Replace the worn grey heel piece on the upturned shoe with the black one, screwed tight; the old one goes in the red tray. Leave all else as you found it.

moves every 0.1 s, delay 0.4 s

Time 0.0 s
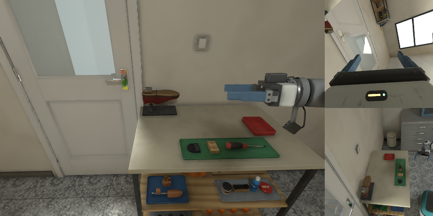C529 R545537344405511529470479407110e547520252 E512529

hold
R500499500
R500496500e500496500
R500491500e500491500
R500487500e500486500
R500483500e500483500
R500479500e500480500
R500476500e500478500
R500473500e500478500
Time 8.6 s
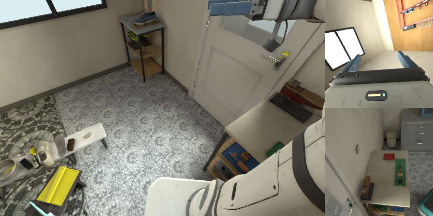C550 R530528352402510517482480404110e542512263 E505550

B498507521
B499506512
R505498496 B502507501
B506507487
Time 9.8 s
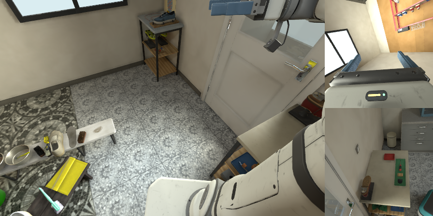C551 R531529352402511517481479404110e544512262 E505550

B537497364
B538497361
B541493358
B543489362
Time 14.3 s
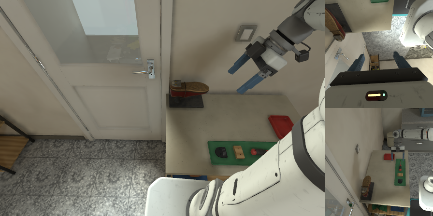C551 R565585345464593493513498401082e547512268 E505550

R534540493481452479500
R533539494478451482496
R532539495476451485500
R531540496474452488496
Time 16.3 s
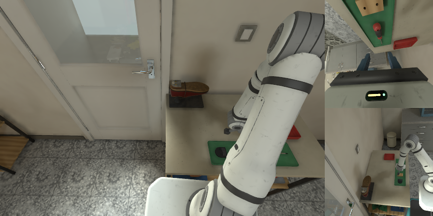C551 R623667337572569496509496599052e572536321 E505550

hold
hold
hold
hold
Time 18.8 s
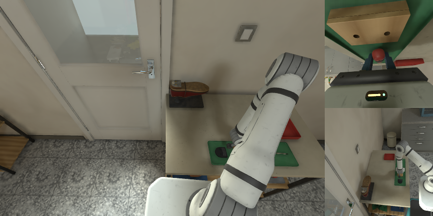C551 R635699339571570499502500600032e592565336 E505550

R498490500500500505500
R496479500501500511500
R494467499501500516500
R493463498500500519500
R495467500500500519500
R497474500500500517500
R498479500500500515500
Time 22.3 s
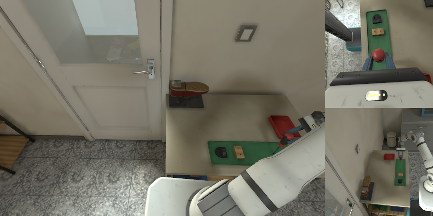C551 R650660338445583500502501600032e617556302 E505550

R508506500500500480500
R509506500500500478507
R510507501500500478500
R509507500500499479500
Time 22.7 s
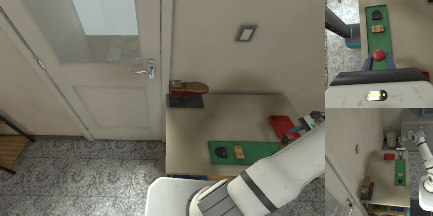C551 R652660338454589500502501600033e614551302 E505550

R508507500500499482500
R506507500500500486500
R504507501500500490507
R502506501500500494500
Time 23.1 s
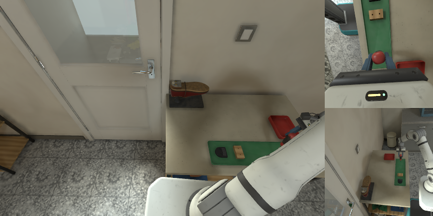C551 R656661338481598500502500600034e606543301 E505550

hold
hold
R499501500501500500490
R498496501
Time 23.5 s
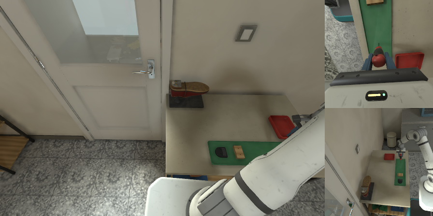C551 R658662338499600499502501600034e602540301 E505550

R494485505500504500500
R487474510500509500500
R474471520500518499500
R463475528500526500500
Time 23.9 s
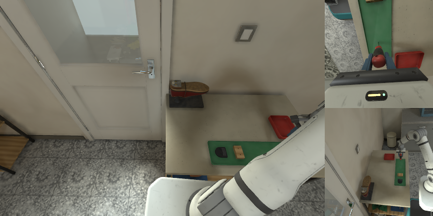C551 R658662338500600500502500600033e602540300 E505550

R457478534500531500500
R456479534500532500500
R456479534500532500500
R456479534501532501500
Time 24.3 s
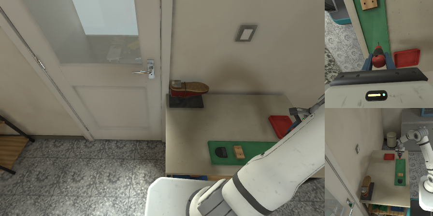C551 R650653344500600500520500598033e592533301 E505550

R456480534501532501500
R456479534501532501500
R457479534500532500500
R457479534500532500500
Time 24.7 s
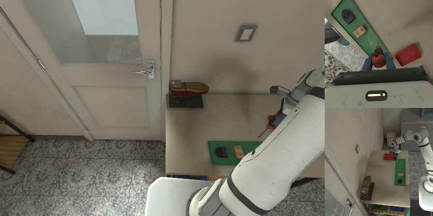C551 R632644358500600500561500579033e581528304 E505550

R456481534500532501500
R456480534501532501500
R456481534501532501500
R456481535501532501500
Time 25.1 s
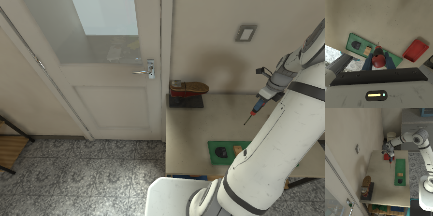C551 R614636371501600501590499544033e571526306 E505550

R456482535500532501500
R456482535500532501500
R455483535501532501500
R455484535501532501500
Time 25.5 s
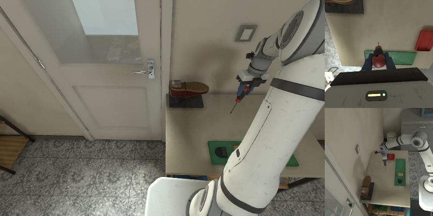C551 R595628385500600502600500500033e563526310 E505550

R455485535501533500500
R455487535500533500500
R454488535501532501500
R454489535501532501500
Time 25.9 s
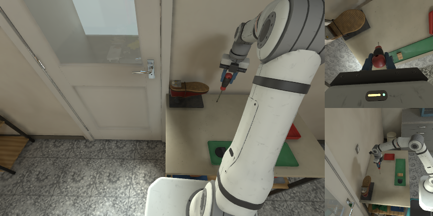C551 R577621400500600502590501456033e556528316 E505550

R454490536501532501500
R454492536501532501500
R454494536501532501500
R455495535501532501500
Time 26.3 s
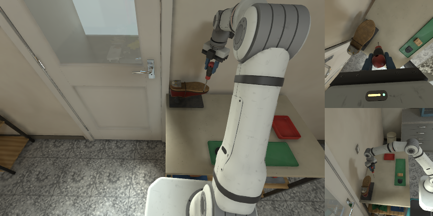C551 R558615414500600503561502421033e549534324 E505550

R459496532501529501500
R465499527501524501500
R477505518501516501500
R487510510501509501500
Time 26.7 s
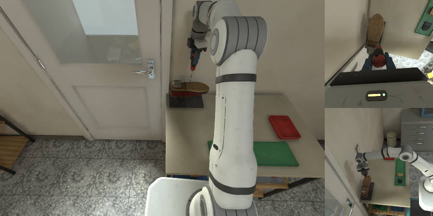C551 R538612428500600503520503402033e541545336 E505550

R495508504500504500500
hold
hold
hold
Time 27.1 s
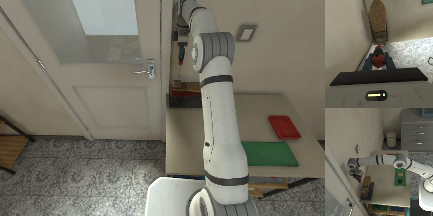C551 R526613438500600504490504401033e536555344 E505550

hold
hold
R496502497
R493505494499500501500
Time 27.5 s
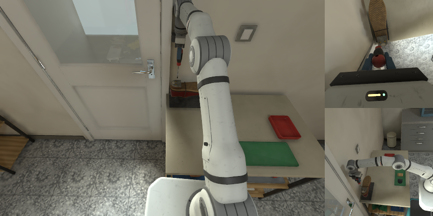C551 R525614439500600503488503401033e535556345 E505550

R494507494
R497507497
R500506499
R500505500
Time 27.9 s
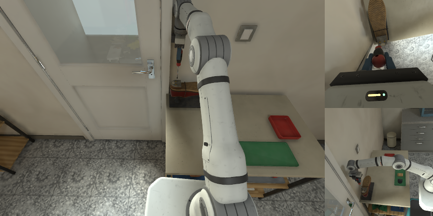C551 R524615438500600503488503401033e535555344 E505550

R500506500
R500508500500496500500
R500506499500476499500
R500503499500453498500
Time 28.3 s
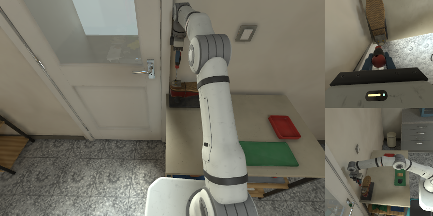C551 R523618437499600502488502401033e534555344 E505550

R501503499500439498500
R501503499500436498500
R501503499500436498500
R501503500500436498500
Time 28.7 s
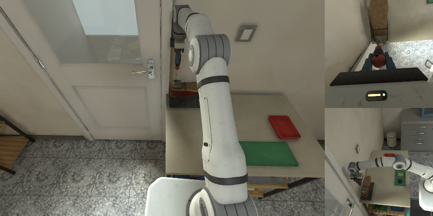C551 R523619437500600503520503402033e534554344 E505550

R501503501499436498500
R501503501499436498500
R501503500500436498500
R501504500500436498500
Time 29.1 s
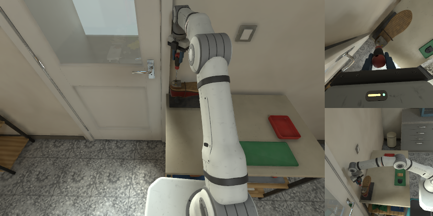C551 R523619437501600503589501454033e534553343 E505550

R501504501500437498500
R501504501499437498500
R500504501499436498500
R500504501499440498500
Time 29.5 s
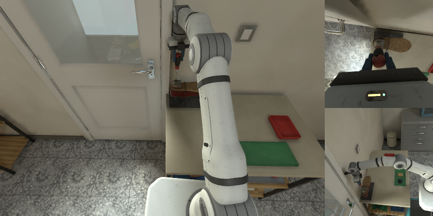C551 R524619437501600504591497541033e534553343 E505550

R500504501500461499500
R500504500500484500500
hold
hold
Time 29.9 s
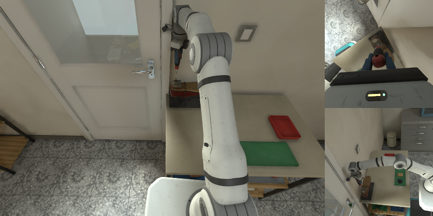C551 R524619437501600505527495596033e534553343 E505550

R500504501499482500500
R500505502499465499500
R500505501499457499500
R500504501500460499500
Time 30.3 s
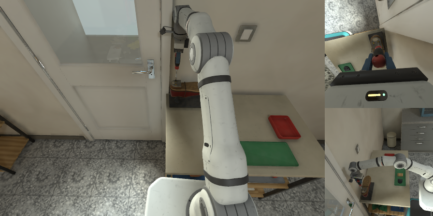C551 R524619437501600505513495599033e535553343 E505550

R500501501500472499500
R500497500499489500500
R500497500500517500500
R500497499500542501500
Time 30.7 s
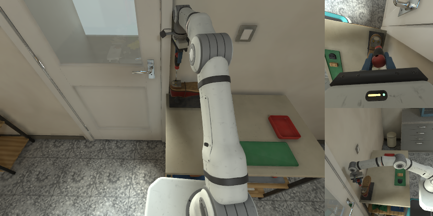C551 R524619438500600505462495592033e535553343 E505550

R500498498500555502500
R500499499500557502500
R500500499500557501500
R500499498500557501500
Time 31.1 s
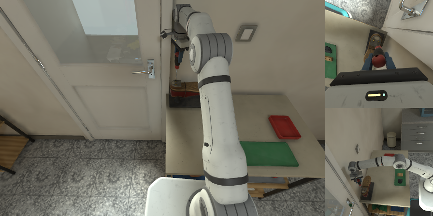C551 R524618437500600504479496598033e535553343 E505550

R499500498500558502500
R500499499500558502500
R500499499500558502500
R499499499500557502500
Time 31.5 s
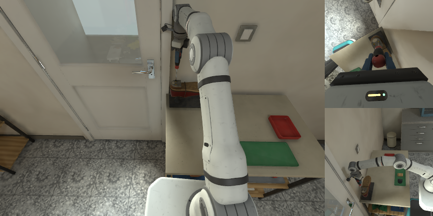C551 R524619437501600504556496583033e535553343 E505550

R498500499500557502500
R499500500500558501500
R499500500500558501500
R499500500500558502500
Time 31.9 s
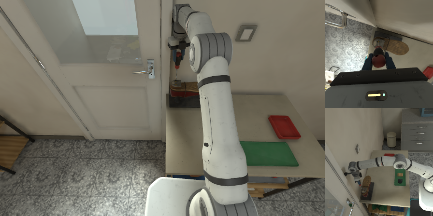C551 R524618437501600503599499515033e535553343 E505550

R499500500500558502500
R500502500500555502500
R499504500500540501500
R500505500500524501500
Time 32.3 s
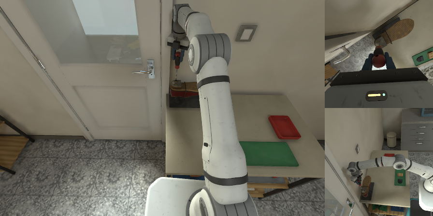C551 R523619437501600503578501438033e534554343 E505550

R500505500500510500500
hold
hold
R500505500500477499500
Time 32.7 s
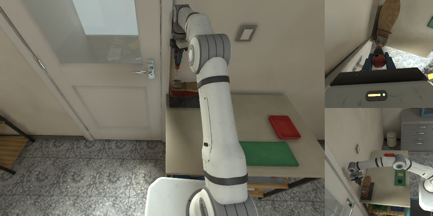C551 R523619437500600503531503405033e534554344 E505550

R500505500500454499500
R500505500500441498500
R500505500499440498500
R501505500500440498500
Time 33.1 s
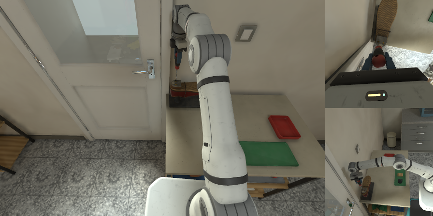C551 R523619437500600503537503407033e534554344 E505550

R501505500500440498500
R501505500500440498500
R501505501499440498500
R501505501499440498500
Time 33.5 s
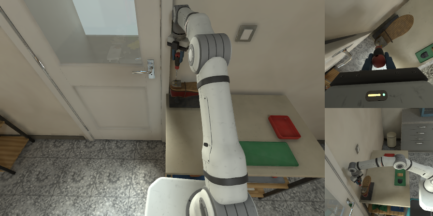C551 R523619437501600503593500464033e534554343 E505550

R501505501499439498500
R501505501500439498500
R501505501499440498500
R501505502499440498500
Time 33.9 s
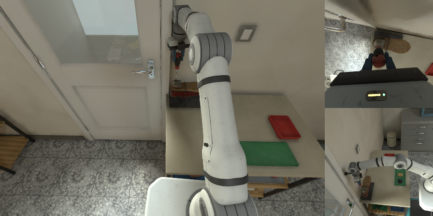C551 R524619437501600504589497545033e534553343 E505550

R500505502499440498500
R500505501500440498500
R500504501500443498500
R500501501500460499500
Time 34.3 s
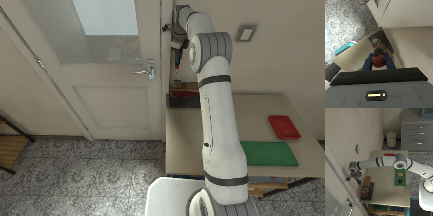C551 R524619437500600505526495596033e535553343 E505550

R500497501499484500500
R500497500500516500500
R500497499500541501500
R500499498500554501500
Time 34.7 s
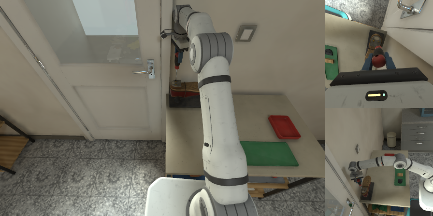C551 R524619438500600505455496589033e535553343 E505550

R500499499500558502500
R499500499500558502500
R499499498500558502500
R499499498500558501500
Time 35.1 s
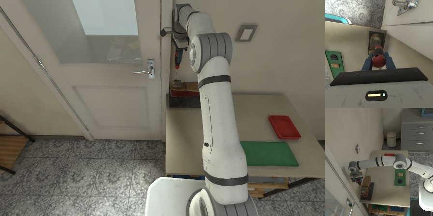C551 R524618437500600504498496600033e535553343 E505550

R499499499500558501500
R499499499500557502500
R499500499500557502500
R500500500500558502500
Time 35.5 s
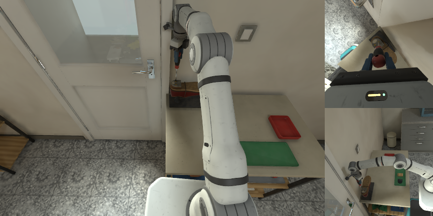C551 R524618437501600504572497569033e535553343 E505550

R499500500500558502500
R499499500500558502500
R499499500500558501500
R499501500500558501500
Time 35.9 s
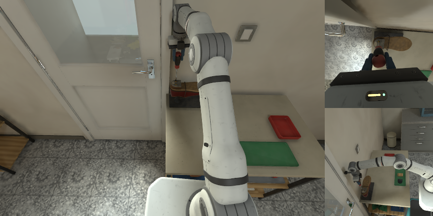C551 R523618437501600503600499495033e534554343 E505550

R499503501500555502500
R500504501501540502500
R500505500500523501500
R500505500500510500500
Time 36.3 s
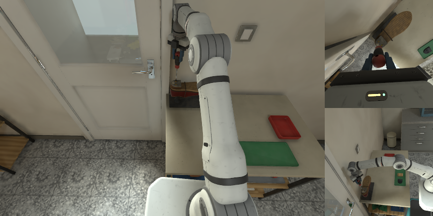C551 R523618437501600502564501423033e534554343 E505550

hold
R500505500
hold
R500505500500496500500
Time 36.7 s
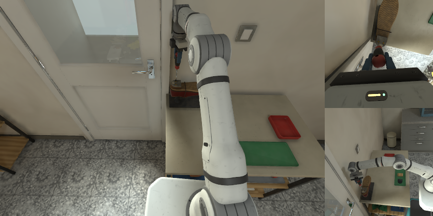C551 R523619437500600503528503404033e534555344 E505550

R500505500500477499500
R500505500500455499500
R500505500499443498500
R501505500500440498500
R501505500500440498500
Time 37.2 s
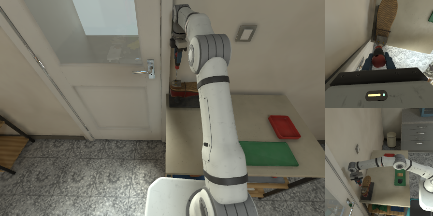C551 R523619437500600503532503405033e534554344 E505550

R501505500500440498500
R501505501500440498500
R501505501500440498500
R501505501500440498500
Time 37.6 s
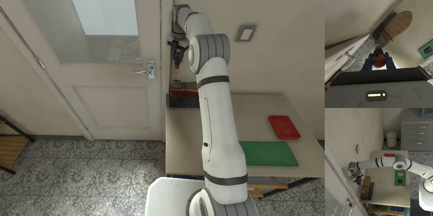C551 R523619437501600503589501455033e534554343 E505550

R501505501500439498500
R501505501500439498500
R501505502500440498500
R500505502500440498500
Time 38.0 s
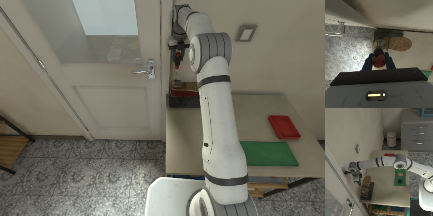C551 R524619437501600504593498536033e534553343 E505550

R500505502500440498500
R500505502500440498500
R500504502500443498500
R500501501500461499500
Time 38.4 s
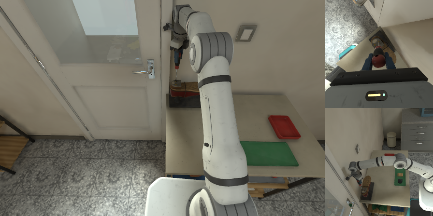C551 R524619437500600505536496593033e535553343 E505550

R500497501500484499500
R500497500500516500500
R500497499500541501500
R500499498500554502500
